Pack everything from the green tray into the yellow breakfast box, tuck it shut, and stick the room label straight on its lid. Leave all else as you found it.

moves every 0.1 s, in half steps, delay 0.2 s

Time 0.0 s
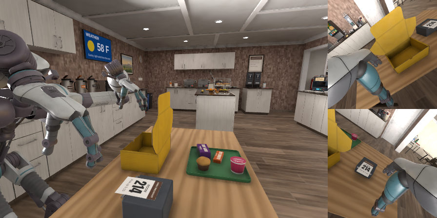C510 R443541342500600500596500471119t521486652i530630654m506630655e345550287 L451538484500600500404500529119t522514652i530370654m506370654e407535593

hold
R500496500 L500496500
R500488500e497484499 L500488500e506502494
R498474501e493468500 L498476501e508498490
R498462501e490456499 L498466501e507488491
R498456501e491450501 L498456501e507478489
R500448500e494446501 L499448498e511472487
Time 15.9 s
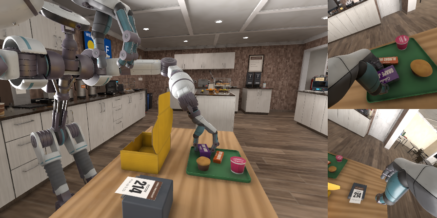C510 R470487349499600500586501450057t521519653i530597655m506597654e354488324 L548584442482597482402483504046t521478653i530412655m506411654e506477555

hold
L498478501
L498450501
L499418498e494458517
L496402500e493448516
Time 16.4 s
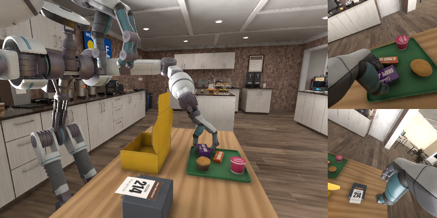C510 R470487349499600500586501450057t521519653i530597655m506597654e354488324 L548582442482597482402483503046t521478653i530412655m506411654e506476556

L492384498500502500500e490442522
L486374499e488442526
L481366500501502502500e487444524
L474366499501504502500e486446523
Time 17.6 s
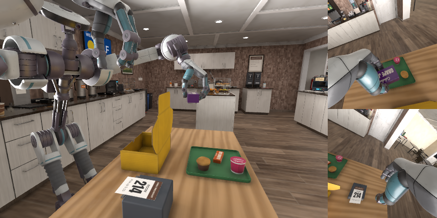C510 R470487349499600500586501450057t521519653i530597655m506597654e354488324 L529512442482597482402483510046t521478653i530412655m506411654e497444569

L386432493501506502500e484456496
L378448491501506502500e485458495
L372482488501506502500e491468482
L371508484501506502500e498474473
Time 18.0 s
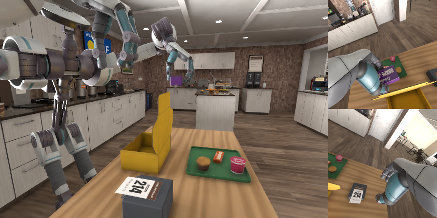C510 R470487349499600500586501450057t521519653i530597655m506597654e354488324 L508495441481597483402483513046t521478653i530412655m506411654e493435569

L379546481501506502500e507486461
L394570479501506502500e514498450
L417600478501506502500e523518442
L436612475499506503500e526528438
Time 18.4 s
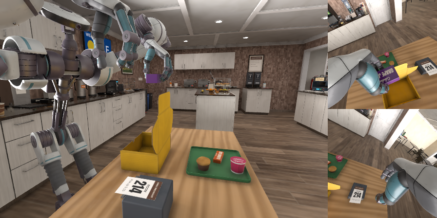C510 R470487349499600500586500450057t521519653i530597655m506597654e354488324 L483498438481597484403484516046t521478653i530412655m506411654e494431562

L459624474e529540436
L475626473498504501500e530550438
L491630473500504500500e533564443
Re500502500 L504628472500506500500e529572448
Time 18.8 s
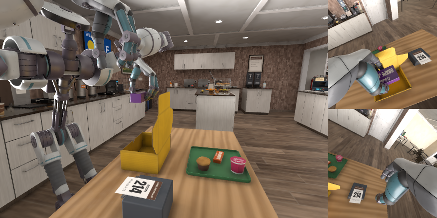C510 R470487349499600500586501450057t521519653i530597655m506597654e354488324 L472522433480597485403483519046t521478653i530412655m506411654e500439548

L515628475e527576456
L522618478e520574460
L519598484497502499500e515560475
L514574492e509548480
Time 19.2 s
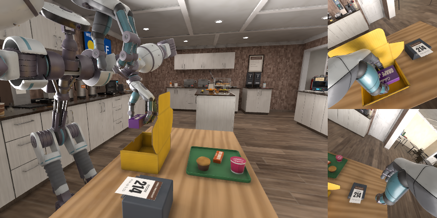C510 R470487349500600500586500450057t521519653i530597655m506597654e354488324 L473547427479597486404482522046t521478653i530412655m506411654e505453538

L509532495
L502514499500500500500
L500498500
hold
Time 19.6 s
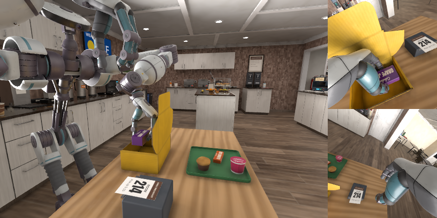C510 R470487349499600500586501450057t521519653i530597655m506597654e355489324 L475560426479597486404483523046t521478653i530412655m506411654e506459536

hold
L502522499
L502544499
L502568499500498500500e506544483
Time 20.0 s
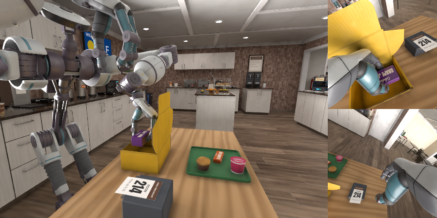C510 R470487349499600500586501450057t521519653i530597655m506597654e355488324 L475560426479597486404483523046t521478653i530412655m506411654e507460536

L502572499e505544481
L502564499e504540484
L500550500e504536491
L500534500e501522490
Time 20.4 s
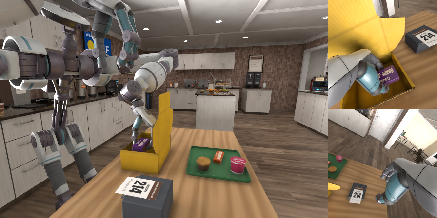C510 R470487349500600500586500450057t521519653i530597655m506597654e354488324 L475573425479597486404483523046t521478653i530412655m506411654e508469532

L500528500
L500528500
L500526500t501492499i500505499m500503499
L502516499t500497500i500502500m500501500
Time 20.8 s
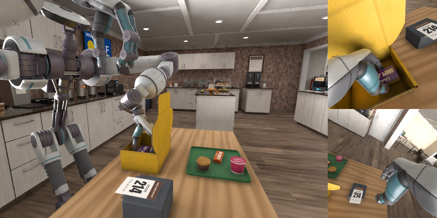C510 R470487349499600500586501450057t521519653i530597655m506597654e354488324 L475581425479597486404483522046t521478653i530412655m506411654e508474531

Lt500501500i500499500m500499500
L500498500
Li500499500m500499500
R500500500 Lt500501500i500499500m500499500
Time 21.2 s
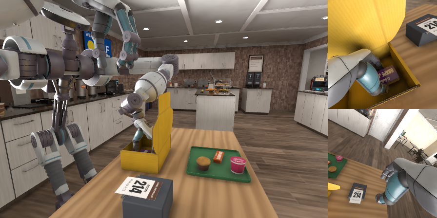C510 R470487349499600500586501450057t521519653i530597655m506597654e354488324 L475584425479597485404483522049t521480653i530411655m506410654e508475530

Lt500503500i500497500m500497500
Lt500505500i500493500m500495500
Lt500503500m500495500
Lt500499500
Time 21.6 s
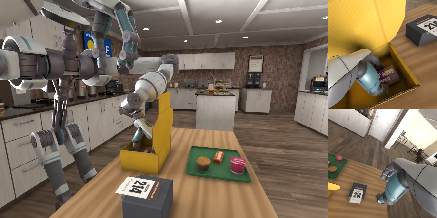C510 R470487349499600500586501450057t521519653i530597655m506597654e354488324 L475584425479597485404483522056t521483653i530407655m505406655e508475530

Lt500497500
hold
hold
L500472500
L500442500e497458511
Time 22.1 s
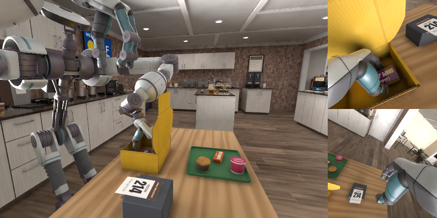C510 R470487349499600500586501450057t521519653i530597655m506597654e355488324 L475584425479597485404483522057t521481653i530403655m505403654e508475530

L500412500e495438519
L498398501e491430517
L490384506e489426525
L483376510t500498500i500503500m500502500e485422525
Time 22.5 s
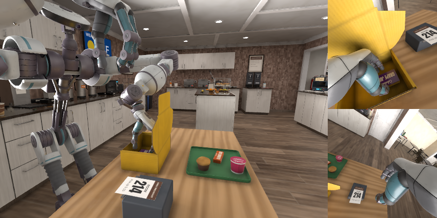C510 R470487349499600500586501450057t521519653i530597655m506597654e354488324 L475568425479597485404483522057t521481653i530403655m505403654e507465534

L478368513t500495500i500506500m500505500e481418530
L475368517t500495500e477420532
Re501498502 L481364519i500502500m500501500e474420541
L489364521502502499500t500494499i500504499m500502500e470424544
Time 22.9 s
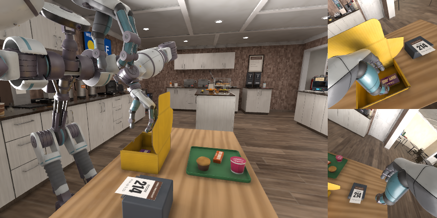C510 R470487349499600500586501450057t521519653i530597655m506597654e355489324 L471543428480597485404483522049t521477653i530408655m505407654e504449540

L503368521t500501500i500501500m501500500e470432555
L520370521503504498500t500501500i500499500m500501500e468440556
L546376519504506495500t500501500i500498500e470452562
L570390516504508495500e473468560
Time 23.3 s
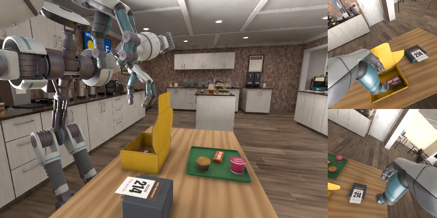C510 R470487349499600500586501450057t521519653i530597655m506597654e355488324 L471516432481597486404484524046t521475653i530410655m506408654e498435551

L596418512504508495500e484490554
L616440507503508493500e492504545
L629474505503508493500e500518531
L634502501503506493500e508530516
